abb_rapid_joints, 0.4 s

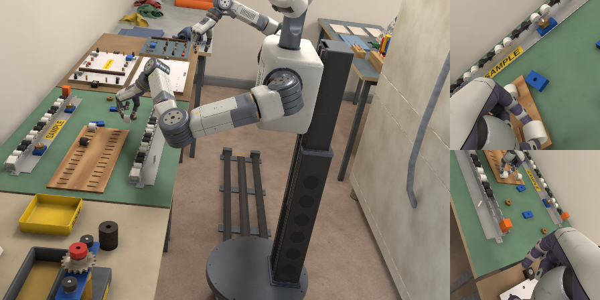R joints 102 107 -80 117 114 -79 -27, 355 -439 225, 0 0 -100, 77 64 0, 25, tips 15 19 124, 15 75 125, 6 43 74, -10 40 66, -21 39 59. L joints 67 10 -71 90 31 -92 69, 596 -43 63, 1 0 -100, -100 -1 -1, 10, tips 15 -28 124, 16 -62 126, 7 -44 66, -10 -40 58, -21 -39 52. Torso joints 672. Base. Camera 301 1512 813, -5 -88 -48, -99 -1 12
T_ROB_R: MoveAbsJ [102.4,107.3,-79.5,117.3,114.4,-78.5,-27.3], vmax, fine, tool0;
T_ROB_R: g_MoveTo 24.7;
T_ROB_R: Set_thumb [14.6,19.4,124.0];
T_ROB_R: Set_index [15.3,74.8,125.3];
T_ROB_R: Set_middle [6.3,43.3,73.9];
T_ROB_R: Set_ring [-9.8,40.5,66.0];
T_ROB_R: Set_little [-21.1,38.7,59.2];
T_ROB_L: MoveAbsJ [66.9,9.9,-70.6,90.1,30.9,-91.6,68.8], vmax, fine, tool0;
T_ROB_L: g_MoveTo 9.5;
T_ROB_L: Set_thumb [15.0,-28.2,124.2];
T_ROB_L: Set_index [16.2,-61.7,126.1];
T_ROB_L: Set_middle [6.6,-43.7,65.7];
T_ROB_L: Set_ring [-9.7,-40.1,58.1];
T_ROB_L: Set_little [-20.9,-39.5,52.4];
Set_torso [672.2];
Set_base [0.0,0.0,0.0];

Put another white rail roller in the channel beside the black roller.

T_ROB_R: MoveAbsJ [102.3,107.4,-79.7,117.3,114.4,-78.4,-27.5], vmax, fine, tool0;
T_ROB_R: Set_thumb [14.3,20.0,124.8];
T_ROB_R: Set_middle [6.3,43.7,73.7];
T_ROB_R: Set_ring [-9.9,40.5,66.2];
T_ROB_R: Set_little [-20.8,38.8,59.2];
T_ROB_L: MoveAbsJ [66.0,-0.9,-73.8,90.4,27.6,-99.2,76.6], vmax, fine, tool0;
T_ROB_L: g_MoveTo 0.0;
T_ROB_L: Set_thumb [16.9,-43.4,119.8];
T_ROB_L: Set_index [18.2,-46.3,120.0];
T_ROB_L: Set_middle [6.5,-44.2,63.9];
T_ROB_L: Set_ring [-10.5,-41.4,56.9];
T_ROB_L: Set_little [-20.4,-39.9,51.9];
Set_torso [673.1];
